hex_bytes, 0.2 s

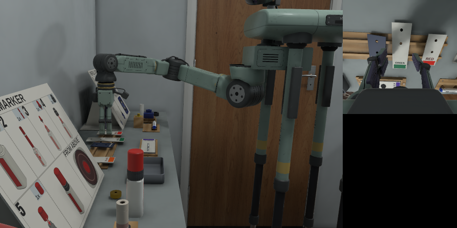R -239 294 1172, 1 100 0, -9 0 100, 62. Base. Camera 359, 1 20 98, 100 -3 0

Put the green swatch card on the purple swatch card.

81C80F8727F78038297AD800800800
